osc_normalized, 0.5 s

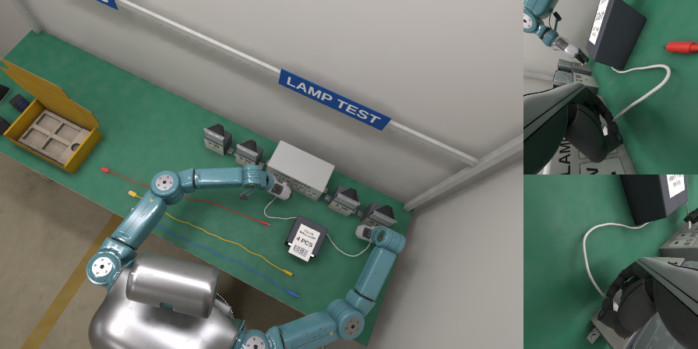R 684 -479 35, 42 -43 -80, 0 88 -48, 0, tips 19 36 107, 20 53 108, 7 44 63. L 680 -103 34, 43 0 -90, 0 100 0, 0, tips 19 -38 105, 19 -51 107, 7 -44 65. Base. Camera 238 -148 1289, 34 11 -93, 45 -89 6

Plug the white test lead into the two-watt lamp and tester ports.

[0.009, 0.021, -0.015, 0.000, 0.000, 0.000, 1.00, 0.013, 0.057, -0.052, 0.018, -0.051, -0.050, 0.000, 0.007, 0.001, 0.014, -0.009, -0.008, 0.000, 0.000, 0.000, 1.00, 0.004, -0.040, -0.029, 0.007, 0.031, -0.033, 0.000, -0.007, -0.006, 0.001, 0.000, 0.001]
